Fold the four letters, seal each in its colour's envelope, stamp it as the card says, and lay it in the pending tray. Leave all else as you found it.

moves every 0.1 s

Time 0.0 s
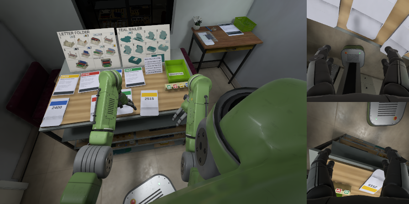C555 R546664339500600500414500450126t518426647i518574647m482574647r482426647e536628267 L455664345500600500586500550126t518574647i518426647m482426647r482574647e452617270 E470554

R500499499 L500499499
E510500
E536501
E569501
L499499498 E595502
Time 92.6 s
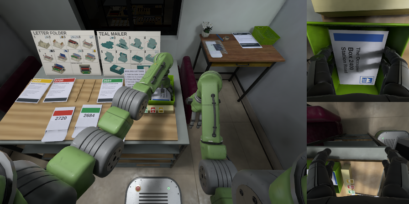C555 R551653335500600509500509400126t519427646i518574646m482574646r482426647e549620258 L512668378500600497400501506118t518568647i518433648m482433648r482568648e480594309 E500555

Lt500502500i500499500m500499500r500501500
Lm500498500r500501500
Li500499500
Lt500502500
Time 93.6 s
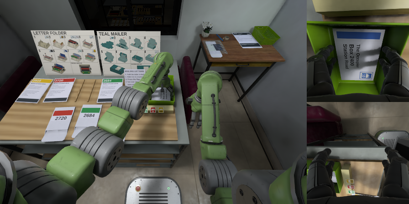C555 R551653335500600509500509400126t519427646i518574646m482574646r482426647e549620258 L512668378500600497400501506119t518568647i518433647m482433647r482568647e480594310 E500555

Lt500498501i500502501m500502501r500498501
L499499498t500492502i500512503m500511503r500488503
Lt500486502i500521503m500520503r500479503
L499498498t500501499i500499499m500498499r500501499
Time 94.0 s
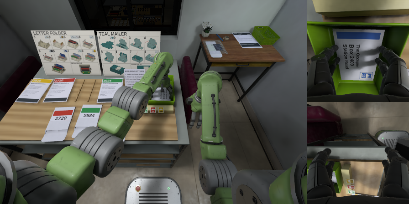C555 R551653335500600509500509400126t519427646i518574646m482574646r482426647e549620258 L512668378500600497400501506099t518559648i518443649m482443649r482557649e480594310 E500555

L499491498t500502499i500498499m500498499r500502499
L499483498t500509498i500488497m500488497r500512497
L499473499m500494498
L498467498
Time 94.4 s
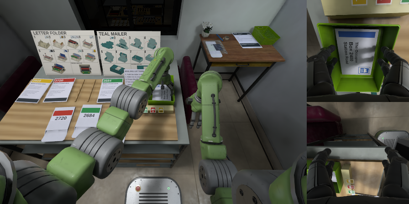C555 R551653335500600509500509400126t519427646i518574646m482574646r482426647e549620258 L512660378501600497400501506112t518565647i518436647m482436647r482564647e480591309 E500555

L495469494500506499500
R499499500 L490477489500514498500
R496498504500500501500 L485487484501521496500
R493496511501500503500 L482494482501526496500
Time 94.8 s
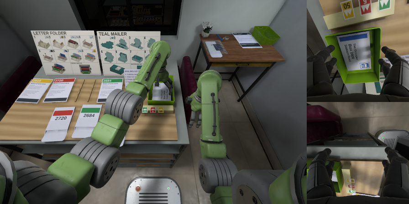C555 R550653336499600508499508400126t519427646i518574646m482574646r482426647e549619259 L508651373504600498404504527114t518566646i518435646m482435647r482565646e476591304 E500555

R488494521502499505500 L481499480501528496500
R485492529503499507500 L480500481501529495500
R482491536504498508500 L481500481501528495500
R480490540505498509500 L481500481501528495500
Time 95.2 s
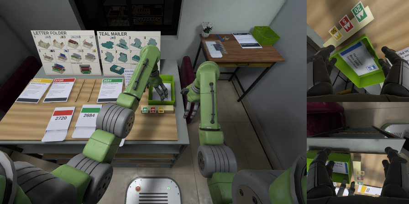C555 R543650350489599512501512401126t519427646i518574646m482574646r482426647e549617269 L501651366510599498423509563114t518566646i518435646m482435647r482565646e470599296 E500555

R479490542505498510500 L481500481501528496500
R478490542505498510500 L482500481501529496500
R478489542505499510500 L482499481501529496500
R479489542505499510500 L482499481501528495500
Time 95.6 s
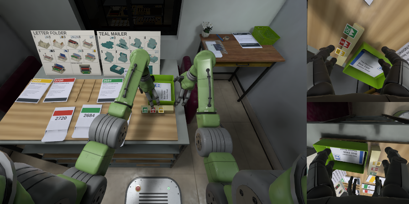C555 R534646368475595517500517402126t519427646i518574646m482574646r482426647e549614283 L493651358515599495456511589114t518566646i518435646m482435647r482565646e464603289 E500555

R479489542505498510500 L481499481501528495500
R479490541505498509500 L482500481501528496500
R480491538505499509500 L483500482501526496500
R482492534505499508500 L485499484501523496500
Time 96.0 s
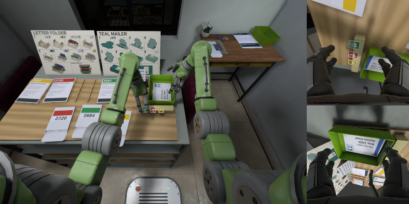C555 R527643383464591520500522402126t519427646i518574646m482574646r482426647e549609296 L487651351518598491490511599114t518566646i518435646m482435647r482565646e459606283 E500555

R487493525504499506500 L488499488500517497500
R491495516503499504500 L493499491500511499500
R496497507 L496499495500506500500
hold
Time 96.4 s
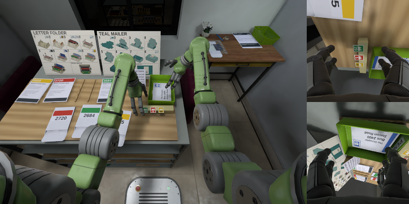C555 R523641391458588523500525403126t519427646i518574646m482574646r482426647e549606302 L483651348519598489509510599114t518566646i518435646m482435647r482565646e458607280 E500555

R500499499
hold
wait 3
L501500499
hold
